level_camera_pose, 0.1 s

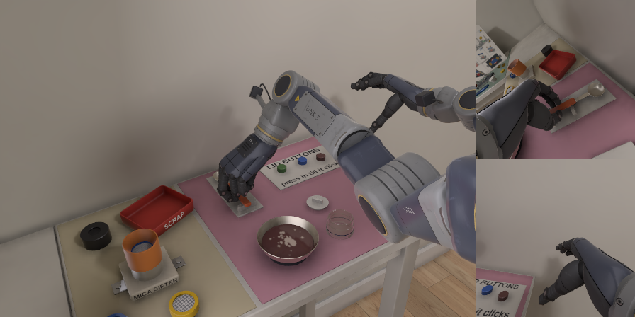R 261 422 855, -63 67 40, -15 -61 78, 96, tips 15 -12 123, 21 106 124, 4 106 125, -13 107 122, -28 104 102. L -35 509 676, -5 99 9, 89 0 45, 8, tips 15 -38 122, 23 -61 124, 6 -61 124, -10 -40 64, -22 -39 58. Base. Camera 1358, -4 53 85, 100 7 0
R565605464437567540485439578096t500500500i500500500m500500500r500500500l500500500 L491627419495599509589500545008t500500500i500500500m500500500r500500500l500500500 B500500500

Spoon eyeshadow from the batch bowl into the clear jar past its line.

L491627419495599509589500545000t508456470i497527487m499524486r500500497l501500498
